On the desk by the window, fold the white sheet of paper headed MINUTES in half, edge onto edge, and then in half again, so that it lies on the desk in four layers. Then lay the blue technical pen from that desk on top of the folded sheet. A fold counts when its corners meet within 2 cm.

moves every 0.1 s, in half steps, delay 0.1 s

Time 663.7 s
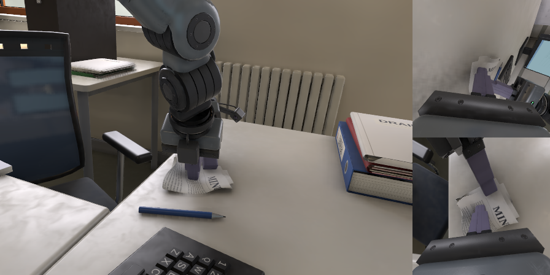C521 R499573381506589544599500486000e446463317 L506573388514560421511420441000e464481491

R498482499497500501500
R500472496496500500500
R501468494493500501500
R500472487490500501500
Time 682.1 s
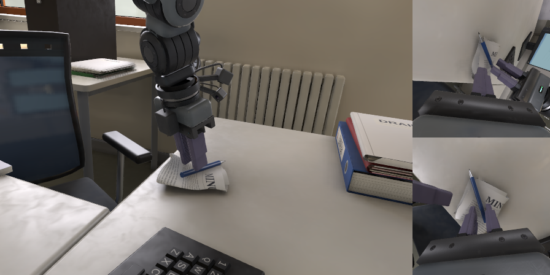C521 R499566379522595520568500426022e445461313 L495565396513564424512423437000e464474504

hold
hold
hold
hold
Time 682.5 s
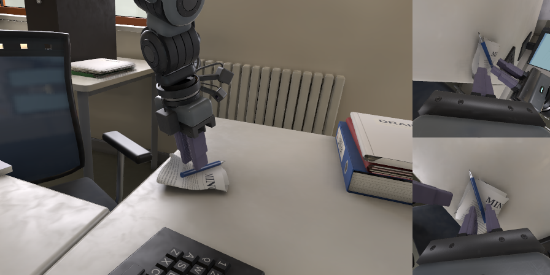C521 R499566379522595520568500426022e445461313 L495565396513564424512423437000e464474504

hold
hold
hold
hold
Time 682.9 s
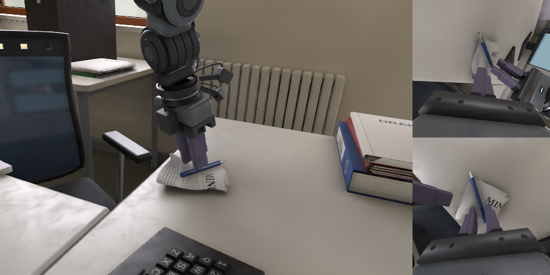C521 R499566379522595520568500426022e445461313 L495565396513564424512423437000e464474504

hold
hold
hold
hold
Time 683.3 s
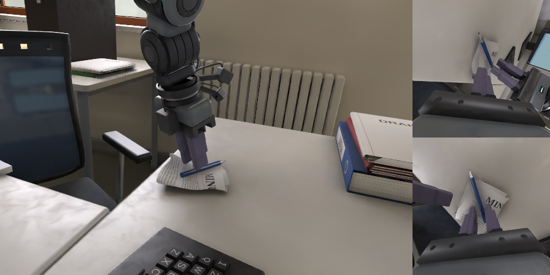C521 R499566379522595520568500426022e445461313 L495565396513564424512423437000e464474504

hold
hold
hold
hold
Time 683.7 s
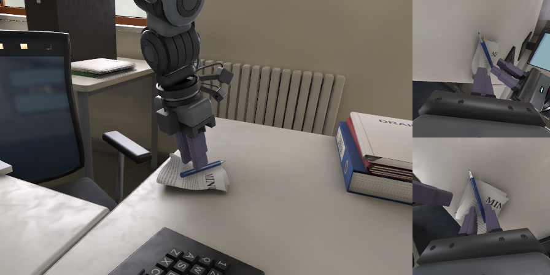C521 R499566379522595520568500426022e445461313 L495565396513564424512423437000e464474504

hold
hold
hold
hold
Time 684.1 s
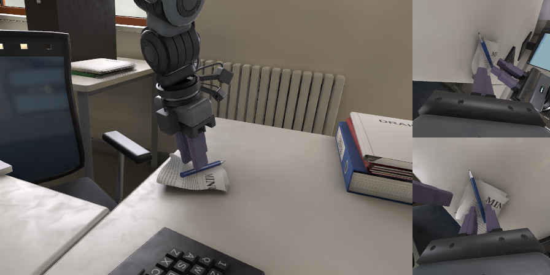C521 R499566379522595520568500426022e445461313 L495565396513564424512423437000e464474504

hold
hold
R500494500 L498500504
R500488500 L496498512
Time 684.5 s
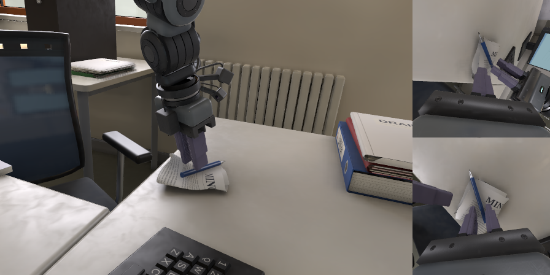C521 R499566379522595520568500426022e445461313 L495565396513564424512423437000e464474504

R500482500 L497496519
R499480502 L497494523
R500478500 L496492525e498484521
R500476500500500500503 L495492527
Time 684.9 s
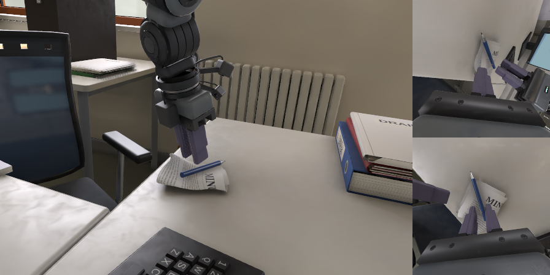C521 R499563379522595520568500426022e445460312 L494564399513564424512423437000e463473508

R502476501501500498500 L496492528
R504476505502500496506 L494492528
R505478507504500497500 L493492526
R506480506504500497508 L496494525
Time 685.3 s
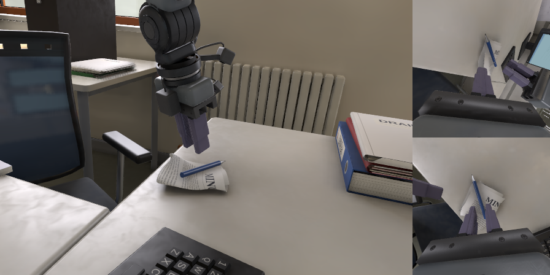C521 R499557379523595521568499426022e445457310 L493562405513564424512423437000e462470513

R504484505 L497496519
R503488504501500498500 L497496514
hold
L499500502
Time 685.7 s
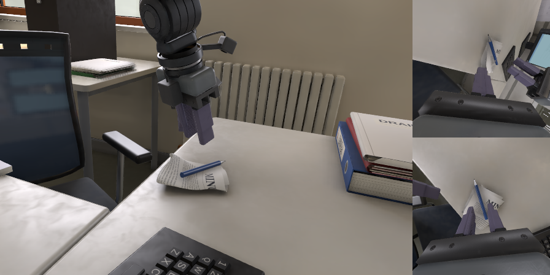C521 R500554380525594522568500426030e445456309 L492561410513564424512423437000e460468517

R501500498
hold
hold
L507502499498498499500
L517504498496494500500
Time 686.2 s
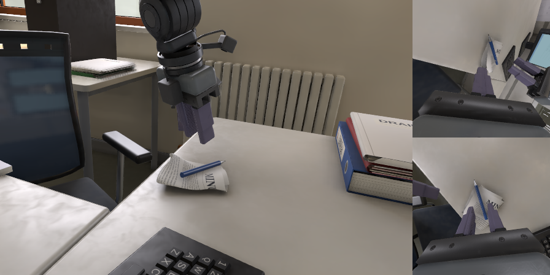C521 R500554380525594522568500426030e445456309 L492561410513564424512423437000e460468517

L525508495494492499500
L533510493492492498500
L534512491490492497500
L533514489490492497500
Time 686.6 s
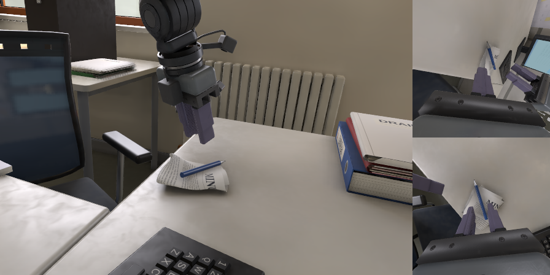C521 R500554380525594522568499426030e445456309 L497563409518560422514420441000e459471515

L531518485490492497500
R500500500 L529518484492492498500
L519514485495494497500
L515510490496496498500
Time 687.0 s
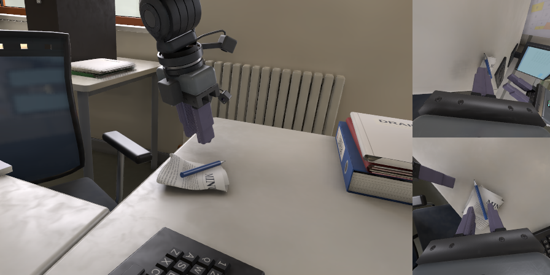C521 R500554380525594522568499426030e445456309 L504566406523555419516416448000e459476510

L507508495
hold
hold
hold
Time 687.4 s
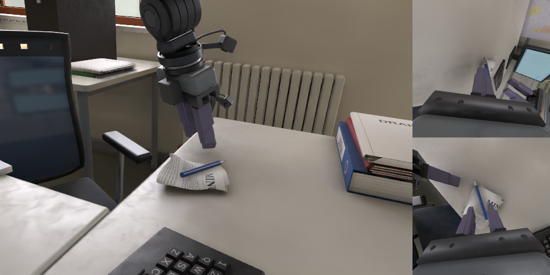C521 R500554380525594522568499426030e445456309 L506568404525553419516415449000e459478508

R505502503504506502500
R510506507509512505500
R514508512512516507500
R517510516513522509503
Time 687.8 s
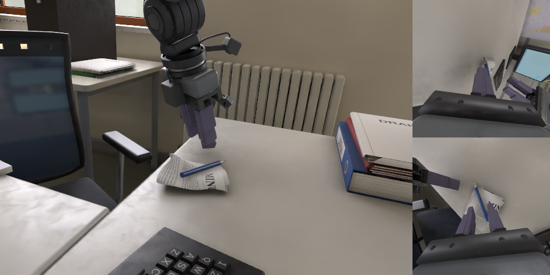C521 R502554381524594525563504423030e445457310 L506568404525553419516415449000e459478508

R519512515514526512500
R521514516516528513500
R522514519517528511500
R522512519516528513500 L500500500500500500510
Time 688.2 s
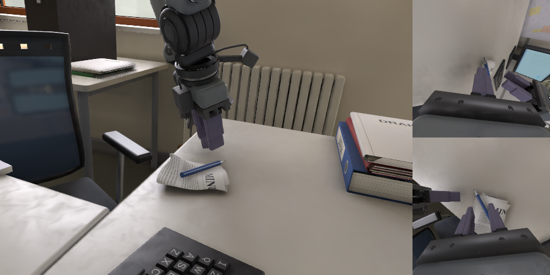C521 R506557385521593531545519413033e445461313 L506568404525553419516415449000e459478508

R522512519515526515500 L497498496500504500506
R523512517517526514500 L497498494500506500508
R523514517517528516500 L495500488500508500500
R521514516514528517503 L491502484500510500508
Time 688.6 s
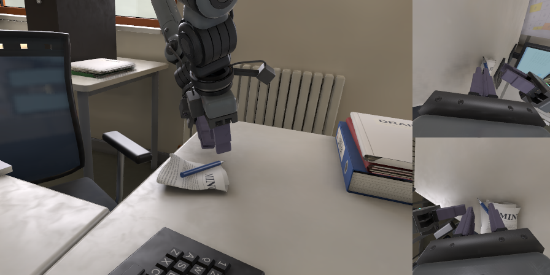C521 R511560389518590538524534409033e446466319 L505568403523553418515415449003e459478507

R522512519515526515500 L491500484500510500500
R523512517515526515500 L493500483500510500514
R523514517514526517500 L493500480500512500500
R521514516511524517500 L493502480500510500504
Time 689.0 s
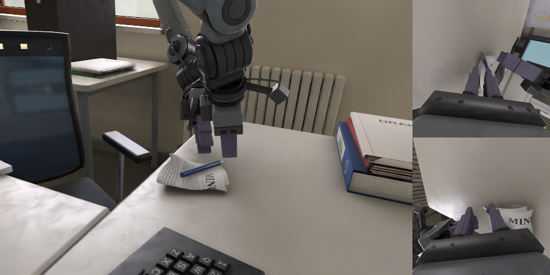C521 R516563393515588545500545411036e447469326 L503568399516553417510415448016e461478504

R512518511508516511500 L494504481500508500500
R502522505 L494502478500508500504
R498524499 L494504478500506500500
R500522500 L497504480500506500500
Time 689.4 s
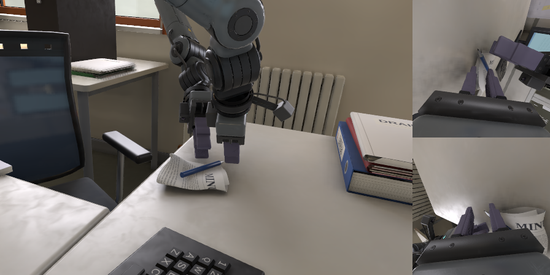C521 R518567395514587548489549414036e448472334 L502569395511553416507415448024e462478500

R501518503 L499502486
R500512500 L500502491500502500500
R498506499 L498502495
hold
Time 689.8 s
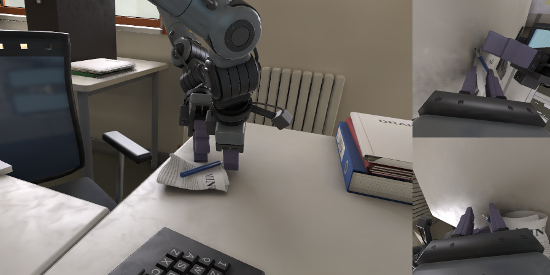C521 R518571395514587548489549414036e448473337 L502569392508553415506415448024e463479497

hold
L502500501
hold
R499502502 L499500497
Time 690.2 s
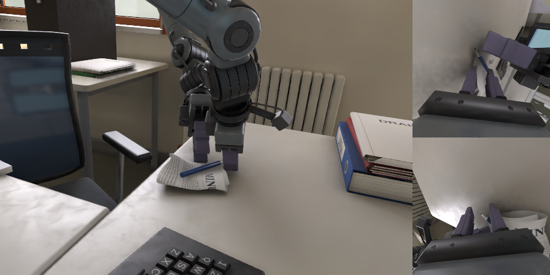C521 R518571395514587548489549414036e447473337 L502569392508553415506415448024e463479496

L500502496e506496494
R499502502 L501504494
R502504501 L501504494
R500506500 L500506496
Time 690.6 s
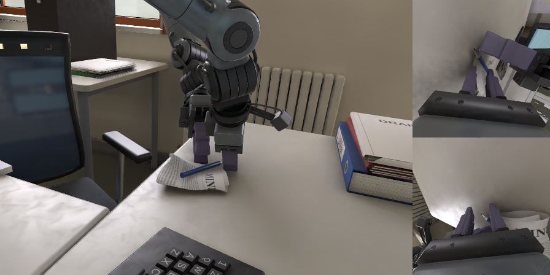C521 R518571395514587548489549414036e447473338 L502570391508553415506415448024e464479495

L499508497
R497506501 L499508497
hold
R497506501
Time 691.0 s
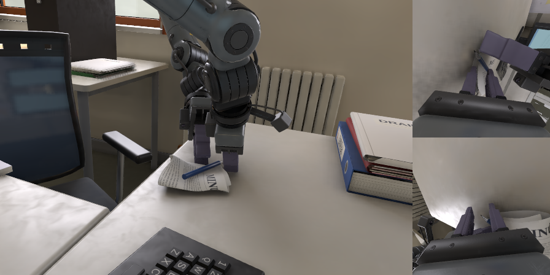C521 R518572395514587548489549414036e447474339 L502571390508552415506415448024e464480494

hold
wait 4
R496504503
R494504503
R494504503
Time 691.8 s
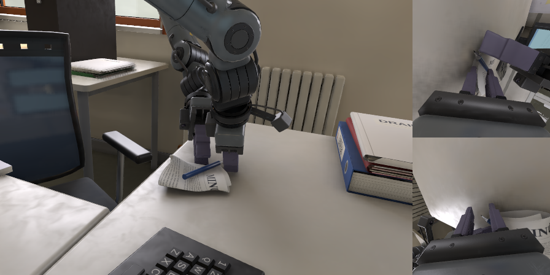C521 R518572395514587547489549413036e448474339 L502571390508552415506415448023e464480494

R494504503
R493504505
R493504505
hold
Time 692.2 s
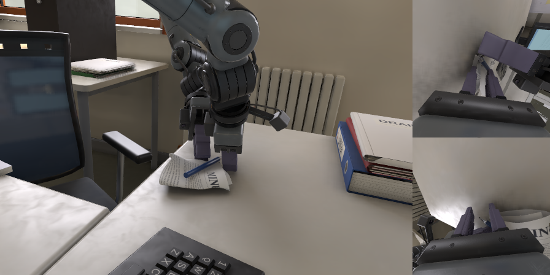C521 R517572396514587547489549413036e447474338 L502571390508552415506415448024e464480494

R494504503
hold
hold
hold
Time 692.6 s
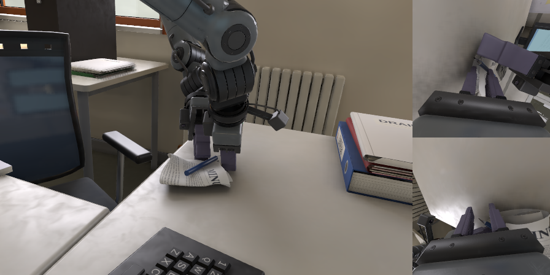C521 R517572396514587547489549413036e447474338 L502571390508552415506415448024e464480494

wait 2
R497500501
R500498500
R503494499
R504490500
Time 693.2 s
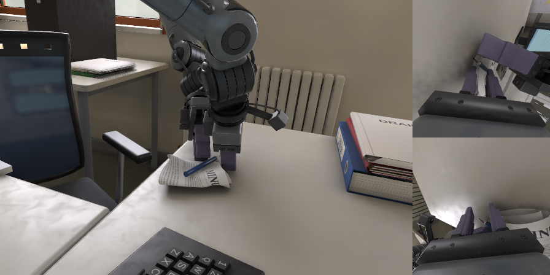C521 R517571396514587547489549414036e447474338 L502571390508552415506415448023e464480494

R505490498
R505492498
R504492500
R504490500
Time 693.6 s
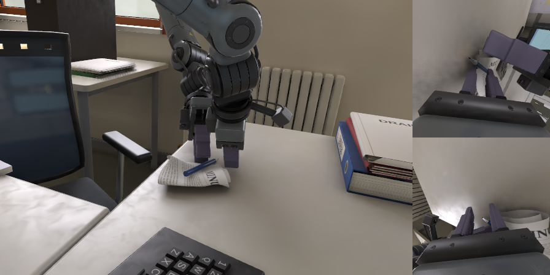C521 R518569396514587547489549414036e448473338 L502571390508552415506415448024e464480494

R505490498
R504494497
R502496501
hold
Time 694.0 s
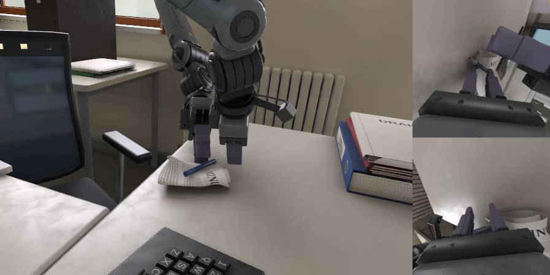C521 R519568396514587548489549414036e448472338 L502571390508552415506415448024e464480494

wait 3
L499502502
L498500504
L500496504
L502494505
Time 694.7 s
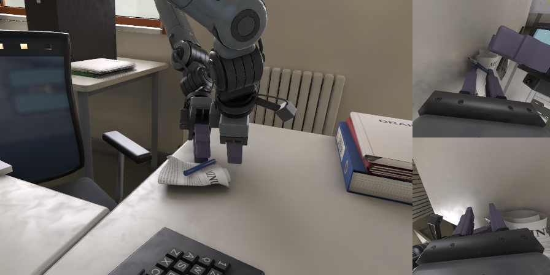C521 R519567396514587548489549414036e449472338 L502570390508553415506415448024e464480494

L501492507
L499494511
L498496512
L499496511
